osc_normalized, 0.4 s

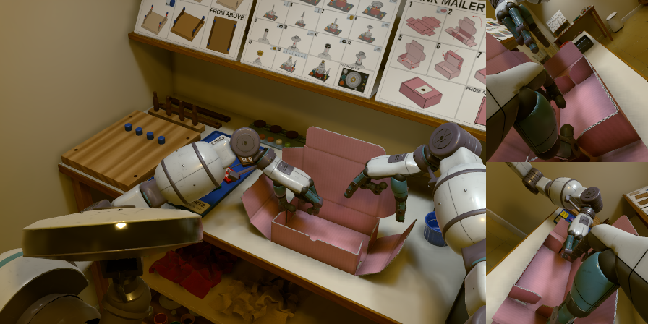R 828 -178 1001, 0 13 -99, -4 99 13, 80, tips 22 -11 153, 21 125 154, 9 54 93. L 832 9 884, 14 -30 -94, -6 95 -31, 20, tips 24 -28 130, 25 -84 135, 9 -54 92. Base. Camera -223 -468 1852, 69 44 -57, 54 -84 0

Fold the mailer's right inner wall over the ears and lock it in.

[0.003, -0.217, -0.019, 0.043, 0.001, 0.000, 0.08, 0.001, 0.086, 0.002, 0.001, -0.089, -0.001, 0.000, 0.000, 0.000, 0.000, 0.000, 0.000, 0.000, 0.000, 0.000, 0.52, 0.007, 0.001, 0.001, 0.000, 0.000, 0.000, 0.000, 0.000, 0.000, 0.000, 0.000, 0.000]
